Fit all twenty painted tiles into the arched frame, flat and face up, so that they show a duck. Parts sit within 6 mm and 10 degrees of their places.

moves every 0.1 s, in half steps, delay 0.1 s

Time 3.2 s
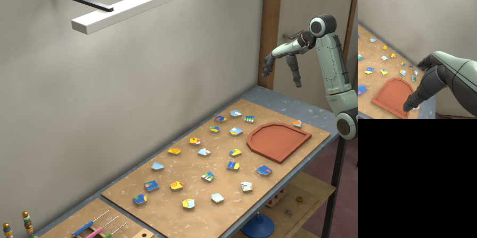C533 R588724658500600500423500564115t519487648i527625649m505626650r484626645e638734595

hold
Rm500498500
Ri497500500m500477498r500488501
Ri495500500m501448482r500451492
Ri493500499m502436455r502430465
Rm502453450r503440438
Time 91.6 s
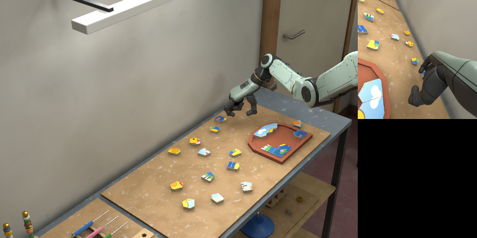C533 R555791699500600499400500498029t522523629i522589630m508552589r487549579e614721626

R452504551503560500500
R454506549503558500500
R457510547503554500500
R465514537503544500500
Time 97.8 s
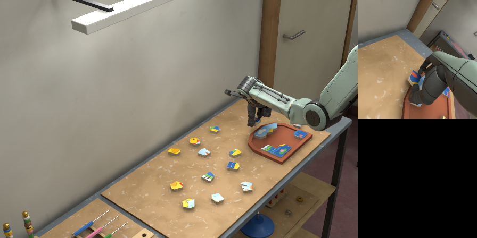C533 R572792688500600500559500581023t522527629i523584631m508554576r487552567e610722593

Re498468504
R500498500e498474504
Re498480504
hold
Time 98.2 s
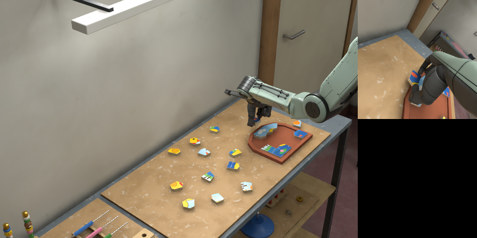C533 R572792688500600500559500581023t522527630i523583631m508554576r487552567e609715594

hold
hold
hold
R510498493500512500500
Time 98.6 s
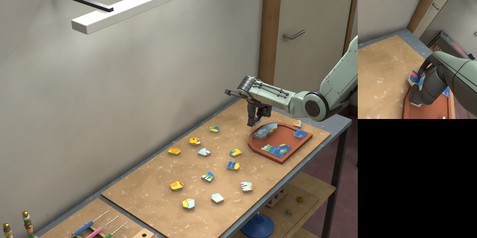C533 R572792688500600500559500581023t522527630i523583631m508554576r487552567e609714595

R521498485500528500500
R534498479500542500500
R540498474498554501500
R545500471498560501500
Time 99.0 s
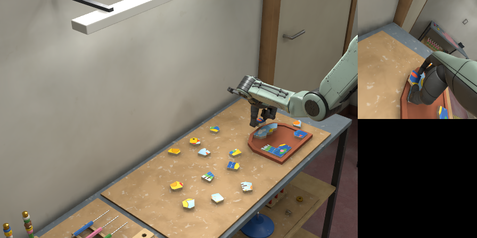C533 R578792684500600500577500564023t522527630i523583631m508554576r487552567e609714595

R547500469499560498500
R547500469499560498500
R545500471499560498500
R545500471497560500500
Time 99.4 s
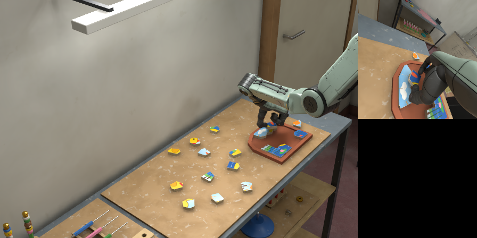C533 R588792678499600501597500523023t522527630i523583631m508554576r487552567e608712598

R545500471497560500500
R545502471499560498500
R547502469499560498500
R545502471497558500500
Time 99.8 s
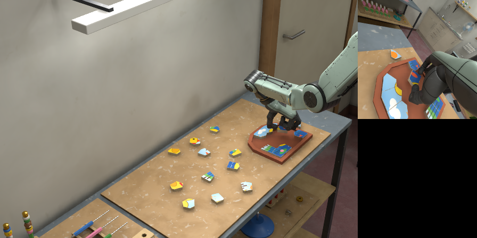C533 R598792671500600501597500478023t522527630i523583631m508554576r487552567e609711602

R544504472497554500500
R535508477498544501500
R524512486498532501500
R511506492499516498500
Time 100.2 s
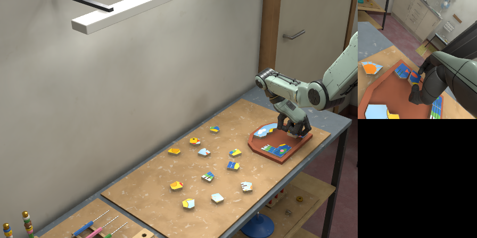C533 R606794666499600500583501444023t522527630i523583631m508554576r487552567e614711605

hold
hold
R500500500
hold
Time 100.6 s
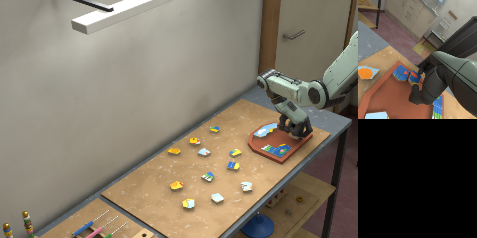C533 R607794665500600500580500440023t522527630i523583631m508554576r487552567e614710606

R499506498500498500500
R498510497500496500500
R498512497
R499514498
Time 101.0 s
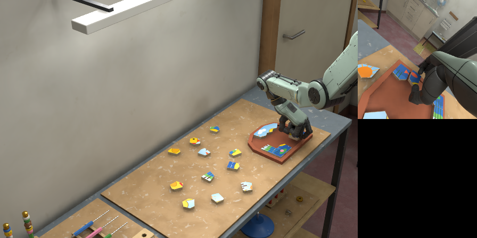C533 R607796665500600500581500442023t522527630i523583631m508554576r487552567e614710606

R500514500
R500512500
R503512500
R506510501
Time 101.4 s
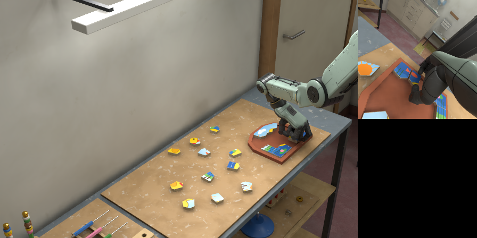C533 R607799664500600500581500442023t522527630i523583631m508554576r487552567e614710607

R506506501
R504502499t500504498i501495498
Rt500502499i500498499
Rt501500500i500501500
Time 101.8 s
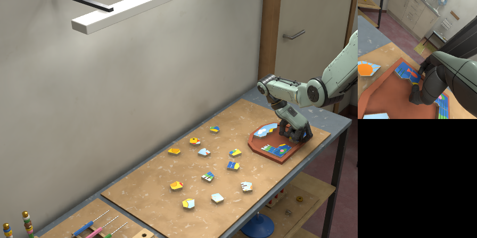C533 R608800665500600500581500442023t522527630i523583630m508554576r487552567e614709607

Rt501499500
Ri500502500
Rt500498500
Rt499496500i499504500
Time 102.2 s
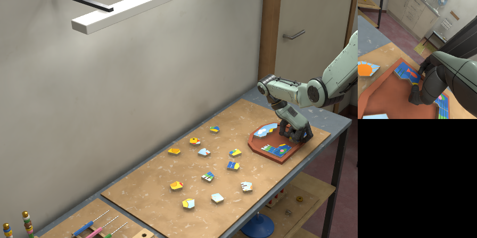C533 R608800664500600500581500442025t522526630i523585630m508554576r487552567e614709607

Rt499496500
Rt500499500m500499506r500498505
Rt501501499i500501500m500498509r500498506
Rm500498509r500499506
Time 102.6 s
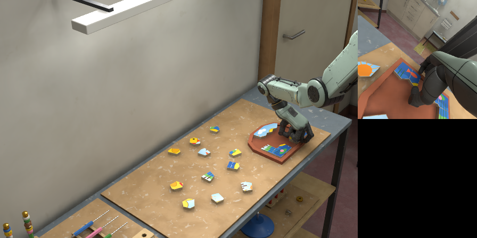C533 R608800664500600500581500442029t522523630i522588631m508553579r487550570e614709607

Rt500501499m500500507r500499507
Rm500500505r500499506
Rr500499505
Rm500500502
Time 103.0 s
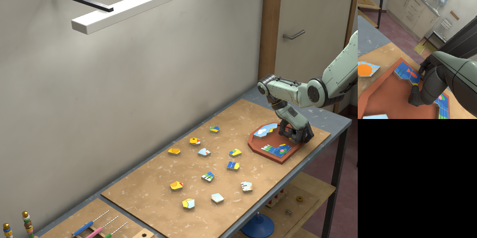C533 R608800664500600500581500442028t522524629i522588631m508552588r487549578e614709607

R500498500
R500486500
R497474500500498500500t500501500i500499500
R486468490500486500500t500502500i500497499m500500499
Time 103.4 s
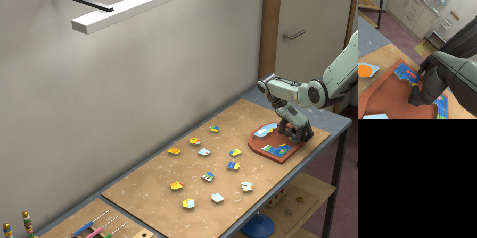C533 R608798664500600500581500442028t522524629i522588631m508552589r487549579e614710607

R469468477500474500500t500501500i500499500m500501500
R451476466500458500500
R436486457500446500500m500500501
R429492452500440500500
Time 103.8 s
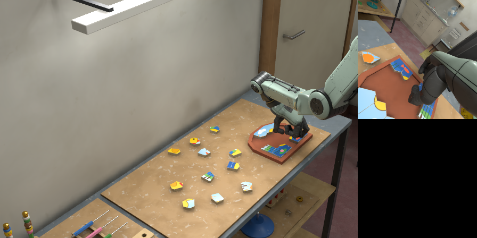C533 R600792659500600500593500464026t522525629i522587630m508553589r487549579e614714597

R429496452500440500500
R431498454500440500500
R432498455498440501500
R432500455498440501500
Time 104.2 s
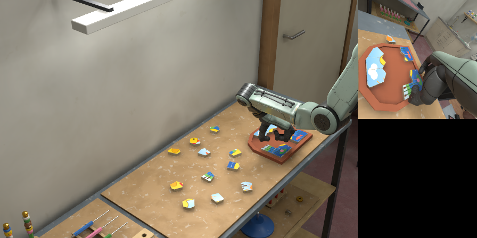C533 R584791649500600500600500509026t522525629i522587631m508553590r487549579e613719583

R432502455500440500500
R432502455501440502500
R432502455500442503500
R432502455498442501500
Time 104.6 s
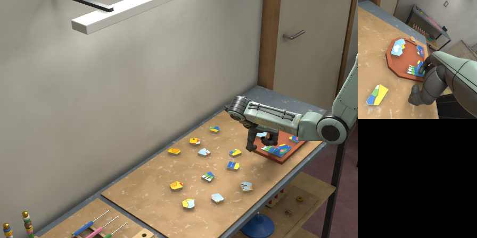C533 R569791639501600500585499553026t522525629i522587631m508552590r487549579e616721573

R432504455498440501500
R432506455500442503500
R437510459500446503500
R450514467500456503500
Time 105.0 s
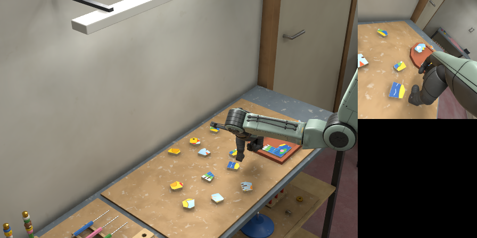C533 R554792629501600500553500585026t522525629i522587631m508552590r487549579e618723567

R465514478500470503500
R483510490498484501500
hold
hold
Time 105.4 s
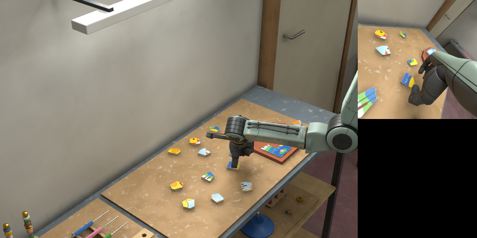C533 R547794625501600500535500594026t522525629i522587631m508552590r487549579e619723565

hold
R486510505
R474520511
R475524510
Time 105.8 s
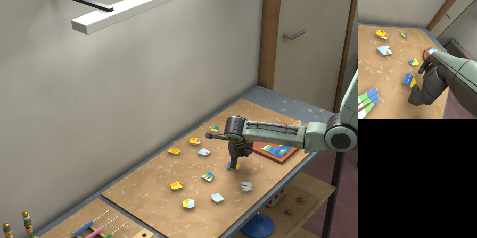C533 R545796626500600500536500593026t522525629i522587631m508552590r487549579e618723565

R485524506
R494522502
R498518501501500502500t500502500i500498500
R500512500t501505500i501495500
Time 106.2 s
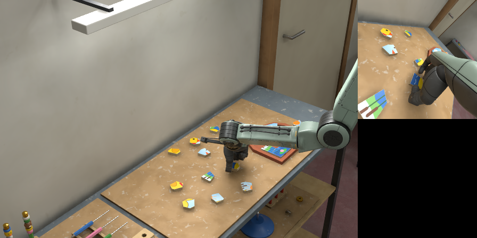C533 R542801627500600500536500593026t522525629i522587631m508552590r487549579e613722567

hold
R500502500t500504500i500495500
Ri501495500
Rt500497500i500499500
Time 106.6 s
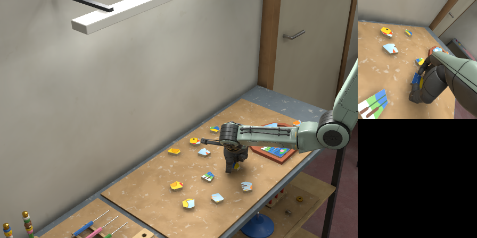C533 R542802627500600500536500593019t522530629i523582631m508552590r487549579e613722568

Rt500500499i500498499m500500499r500500499
Rt500503499i500496498m500499496r500500497
Rt500506499i501494498r500500496
R500498500m500500496
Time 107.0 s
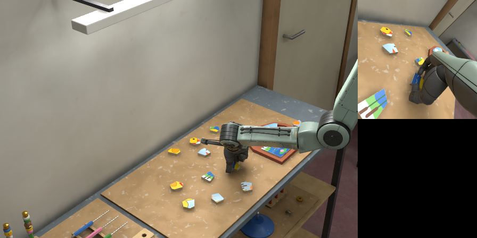C533 R542802627500600500536500593019t522529629i523581631m508552587r487549577e613722568

R500496500t500506498i501493498m500500496r500500497
R500490500m500500496r500500497
R500480500m500500496r500500497
R501472502500498500500i501493497m500500496r500501497
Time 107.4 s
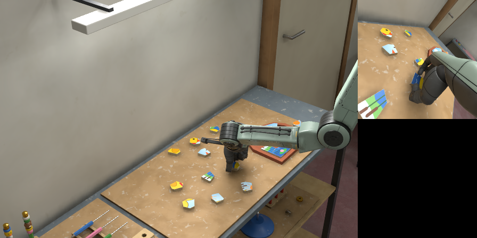C533 R542801627500600500536500593018t522529629i523581631m508552582r487549573e613722567

R509468506500488500500
R520468511500474500500m500500496r500501497
R534476517500458500500
R543484523500446500500m500501498r500501497
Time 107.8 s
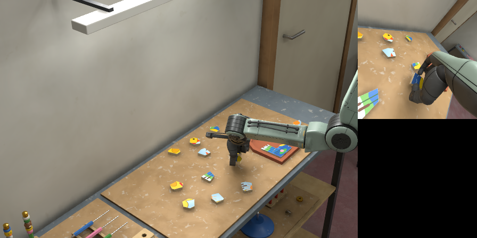C533 R545794628500600500522500598018t522529629i523581631m508552578r487550570e619723566

R545492522501444502500
R542496522501446502500m500502499r500502498
R537498521503452500500
R533498519503456500500
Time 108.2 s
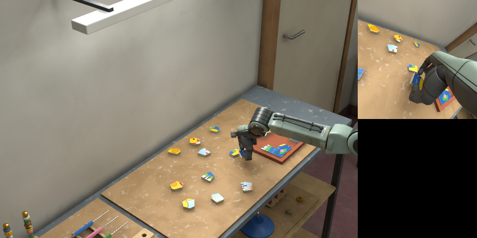C533 R555792633500600499480501598019t522529629i523581631m508554576r487552567e636725559

R533500516500458500500
R532500514500460500500
R528500515500462500500
R529500516500464500500
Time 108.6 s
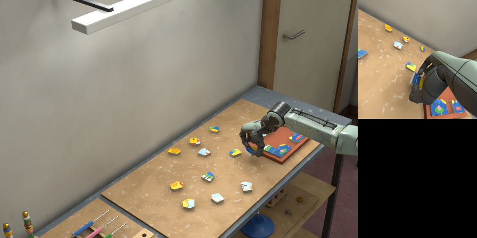C533 R562792637500600500451500587019t522529629i523581631m508554576r487552567e642725554

R529500516500464500500
R528500515500464500500
R528500515500464500500
R528500515502464499500
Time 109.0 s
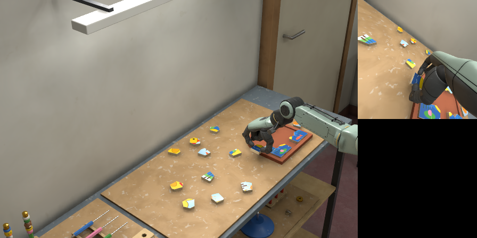C533 R568792640500600499429500570019t522529629i523581631m508554576r487552567e641725552

R530500515502462499500
R532500517500460500500
R533500519500456500500
R537500521500452500500
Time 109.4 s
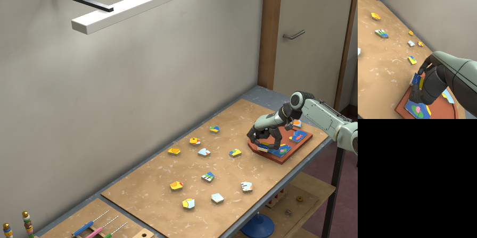C533 R574792644500600500411500546019t522529629i523581631m508554576r487552567e638725555

R539500521499448498500
R543500523499444498500
R544500525499442498500
R546502527499440498500
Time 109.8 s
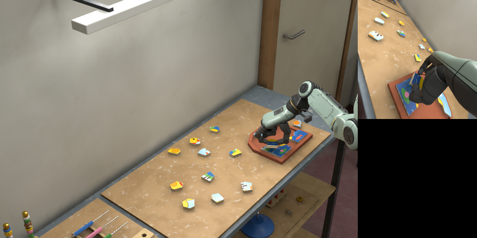C533 R584792649499600500400499507020t522529629i523581631m508554576r487552567e635724567

R547502525499440498500
R546502524499440498500
R546502524500438497500
R544504525499440496500
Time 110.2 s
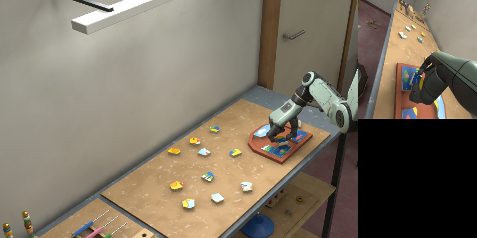C533 R594792654498600500408499462020t522529629i523581631m508554576r487552567e633721584

R542506522498444497500
R534508517499456498500
R524510513500468497500
R512506506499484496500
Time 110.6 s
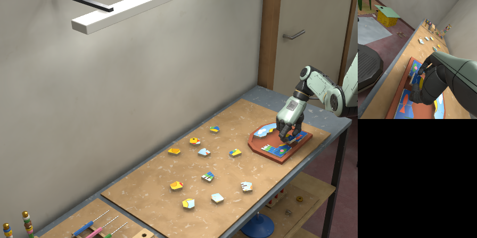C533 R602794659498600500428499431020t522529629i523581631m508554576r487552567e632716600

hold
hold
R500506497502498499500
R500512497
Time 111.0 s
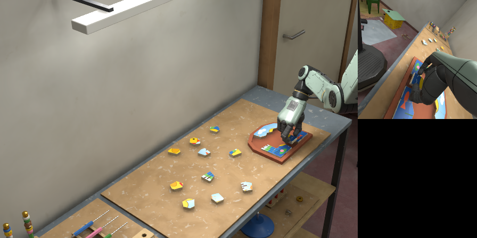C533 R603794659500600500431500427020t522529629i523581631m508554576r487552567e631714603

R499514498
R500512500
R500512500
R500512500
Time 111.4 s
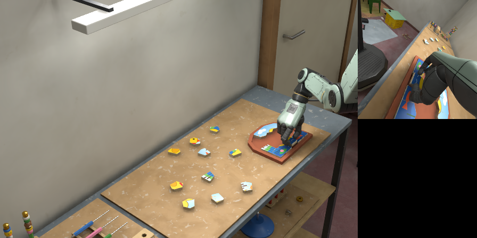C533 R603797659500600500432500427020t522529629i523581631m508554576r487552567e631714603

R503508500
R506506498
hold
R503502498t500504498i501495498
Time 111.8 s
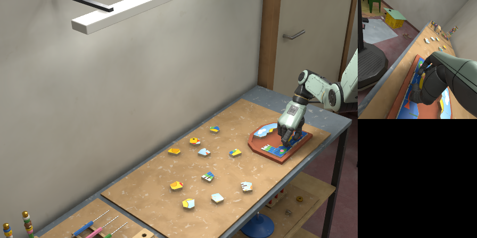C533 R604799659500600500432500427020t522529629i523581631m508554576r487552567e631714604

R503500500t500501499i500498499
Rt500499500i500501500
hold
Rt500498500i500501500
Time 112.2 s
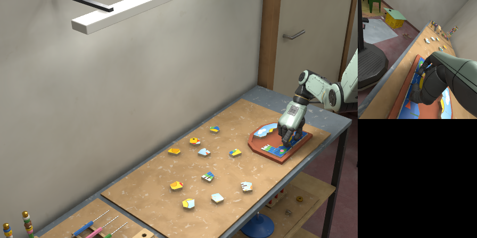C533 R604799659500600500432500427020t522529629i523582631m508554576r487552567e631714604

Rt500497500i499504500m500499504r500498504
Rt500498500m500499507r500498506
Rm500500507r500499506
Rm500499506r500499506
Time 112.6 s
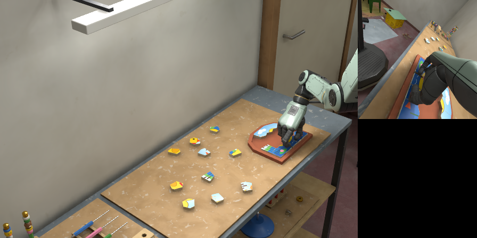C533 R604799659500600500432500427024t522526629i522585631m508553581r487550572e631714604

Rm500499504
hold
Ri500501499
hold
R500498500t500501500
R500486500m500500502r500499502
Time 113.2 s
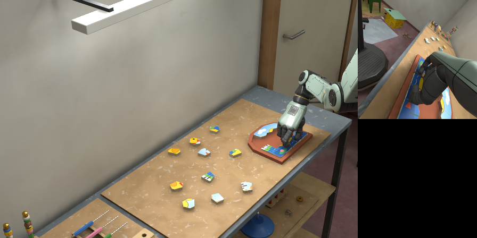C533 R604799659500600500432500427024t522526629i522586630m508552586r487549576e631714604

R496476498t500498499i500502500m500500503r500499503
R478470489
R454470476
R427478463500502500500t500499500m500500501
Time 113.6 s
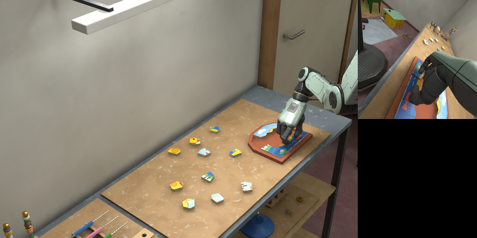C533 R602795658500600500432500427026t522525628i522588630m508552588r487548579e631715602

R408488452498506501500
R400494448498506501500
R398494449500504500500
R398496449498504501500
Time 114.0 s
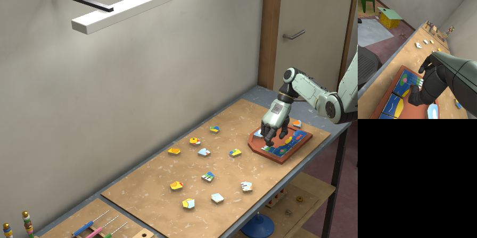C533 R583791648501600500430501429027t522525628i522588630m508552589r487548579e626718593

R398496449500506503500
R398490449500506503500
R398486449500506503500
R398486449
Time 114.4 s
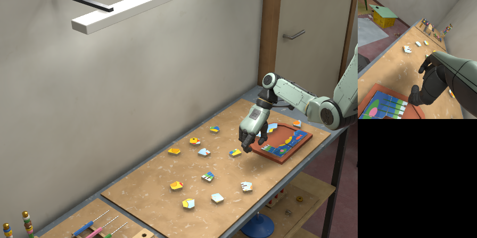C533 R561790637501600500427501431027t522525628i522588630m508552589r487548579e621719588

R398486449500504503500
R399486451500506503500
R398486449500506503500
R399484451500506503500
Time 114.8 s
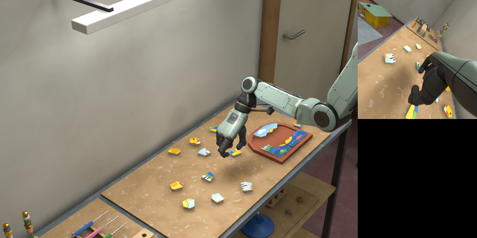C533 R539787626501600500425501434027t522525628i522588630m508552589r487548579e614718586

R405486455
R425490463500504503500
R448492475
R472496488
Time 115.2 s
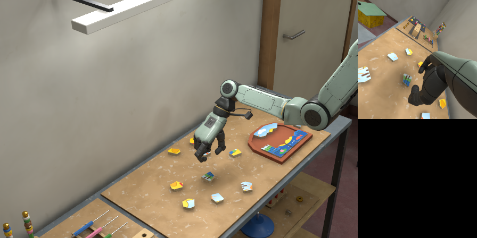C533 R519784616501600500423501437027t522525628i522588630m508552589r487548579e605716585

hold
hold
hold
hold
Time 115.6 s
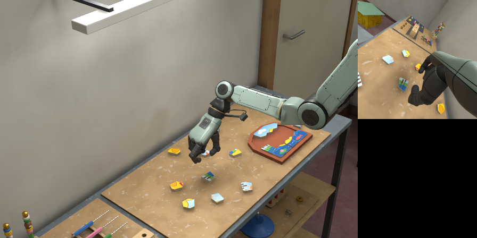C533 R515783614500600500422500437027t522525628i522588630m508552589r487548579e603715585

R500510500e502508499
R500526500e500524500
R501540502e500538500
R501542502e500542500
